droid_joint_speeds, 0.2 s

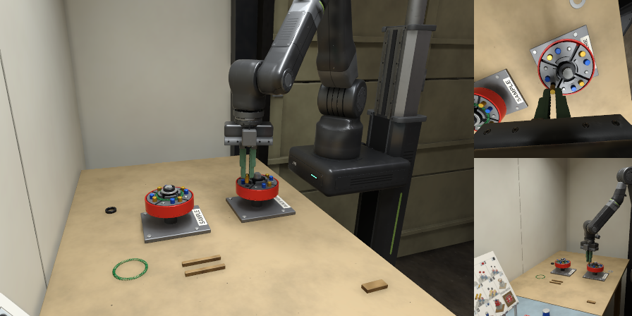R joints -34 34 105 0 41 -40, 429 171 112, 0 0 -100, -96 28 0, 8. Torso joints 477. Base. Camera 691 882 395, -30 -90 -31, -95 31 1

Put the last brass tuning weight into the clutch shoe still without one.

[0.00, 0.07, 0.01, 0.00, -0.09, 0.00, 1.00, 0.000, 0.000, 0.000, 0.00]
